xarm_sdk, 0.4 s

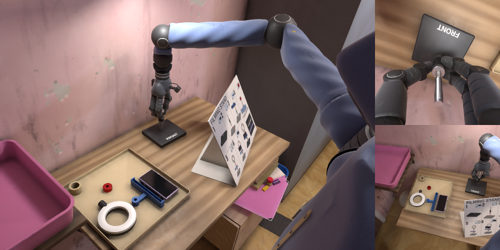R 873 -362 113, 0 -1 -100, -21 98 -1, 13, tips 0 -20 176, 15 16 178, -15 15 178. Base. Camera 120 462 851, 48 -66 -58, -77 -63 8
arm.set_servo_cartesian([873.0, -362.0, 112.7, -179.5, -0.1, -168.1])
arm.set_gripper_position(73)
arm.move_thumb(0.0, -19.7, 176.4)
arm.move_index(15.2, 16.4, 177.6)
arm.move_middle(-15.2, 15.3, 177.7)
base.move(0.0, 0.0, 0.0)

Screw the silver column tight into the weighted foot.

arm.set_servo_cartesian([870.8, -362.2, 112.9, -179.6, -0.1, -213.1])
arm.set_gripper_position(0)
arm.move_thumb(0.0, -8.6, 172.2)
arm.move_index(15.2, 8.2, 174.7)
arm.move_middle(-15.2, 8.5, 175.5)
